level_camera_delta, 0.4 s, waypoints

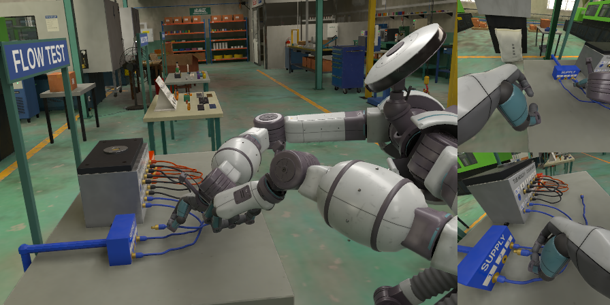R -219 607 1244, -63 76 -14, -8 11 99, 0, tips 25 46 134, 28 65 136, 9 56 78. L -19 460 948, -12 83 55, 98 -1 22, 9, tips 24 -38 133, 26 -79 135, 9 -54 93. Base. Camera 667, -1 28 96, 100 5 0

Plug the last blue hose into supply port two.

R466540492500507500500t502516491i503485490m500500500 L500500500500500500501t500500500i499499500m500500500 B500500500
